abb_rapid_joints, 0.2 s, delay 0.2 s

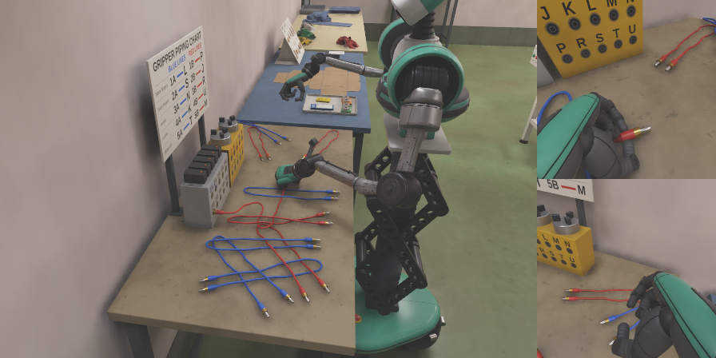R joints -10 50 16 109 77 -63 11, 433 -331 180, -1 50 -87, 100 3 0, 13, tips 17 27 107, 17 66 108, 6 43 74, -10 40 66, -22 39 60. L joints 5 32 -41 104 25 -39 46, 395 30 -3, -6 -49 -87, -99 13 -1, 4, tips 18 -32 106, 18 -60 108, 6 -44 74, -10 -40 66, -22 -39 60. Torso joints 390. Base. Camera 250 1328 818, 15 -84 -53, -99 -17 0
T_ROB_R: MoveAbsJ [-10.3,50.2,16.0,109.5,77.0,-63.0,10.8], vmax, fine, tool0;
T_ROB_R: g_MoveTo 12.8;
T_ROB_R: Set_thumb [17.5,27.1,106.6];
T_ROB_R: Set_index [17.3,66.4,107.8];
T_ROB_R: Set_middle [6.1,43.4,74.3];
T_ROB_R: Set_ring [-9.9,40.1,66.5];
T_ROB_R: Set_little [-21.7,38.9,60.0];
T_ROB_L: MoveAbsJ [5.0,32.3,-41.0,104.2,25.0,-39.0,45.6], vmax, fine, tool0;
T_ROB_L: g_MoveTo 4.3;
T_ROB_L: Set_thumb [17.7,-32.5,106.3];
T_ROB_L: Set_index [18.1,-59.9,107.9];
T_ROB_L: Set_middle [6.5,-43.6,74.2];
T_ROB_L: Set_ring [-9.7,-39.8,65.8];
T_ROB_L: Set_little [-21.5,-39.4,59.6];
Set_torso [390.2];
Set_base [0.0,0.0,0.0];

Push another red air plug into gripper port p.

T_ROB_R: MoveAbsJ [-10.2,50.3,15.9,109.4,77.0,-63.0,10.8], vmax, fine, tool0;
T_ROB_R: g_MoveTo 12.7;
T_ROB_R: Set_thumb [17.4,26.7,106.3];
T_ROB_R: Set_index [17.0,66.4,107.8];
T_ROB_R: Set_middle [6.1,43.5,74.7];
T_ROB_R: Set_ring [-10.0,40.5,66.3];
T_ROB_R: Set_little [-21.5,39.0,60.0];
T_ROB_L: MoveAbsJ [5.3,32.4,-41.2,103.6,26.1,-38.5,45.3], vmax, fine, tool0;
T_ROB_L: g_MoveTo 0.0;
T_ROB_L: Set_thumb [19.7,-48.4,98.6];
T_ROB_L: Set_index [21.7,-43.0,99.3];
T_ROB_L: Set_middle [6.5,-43.6,71.2];
T_ROB_L: Set_ring [-9.7,-39.7,62.8];
T_ROB_L: Set_little [-21.5,-39.3,56.4];
Set_base [0.2,-0.1,0.0];
